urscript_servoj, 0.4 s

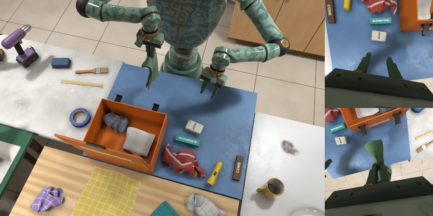R joints 98 30 -84 120 131 -118 134, 378 -86 336, 10 -1 -100, -8 -100 0, 9. L joints 50 52 -58 124 82 -102 76, 437 204 199, 36 -12 -93, -31 -95 1, 46. Torso joints 409. Base. Camera 1173 196 1368, -46 -14 -88, -25 97 -2
servoj([1.7129, 0.5232, -1.4644, 2.0881, 2.2864, -2.0522, 2.3369]) # right
rq_move(235) # right
servoj([0.8706, 0.9003, -1.0065, 2.1710, 1.4351, -1.7739, 1.3208]) # left
rq_move(149) # left
set_torso([0.409])
set_base([0.000, 0.000, 0.0000])

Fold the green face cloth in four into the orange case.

servoj([1.7703, 0.7043, -1.4333, 2.0497, 2.3901, -2.1252, 2.2112]) # right
rq_move(243) # right
servoj([0.8741, 0.9015, -1.0060, 2.1739, 1.4397, -1.7778, 1.3239]) # left
set_torso([0.408])
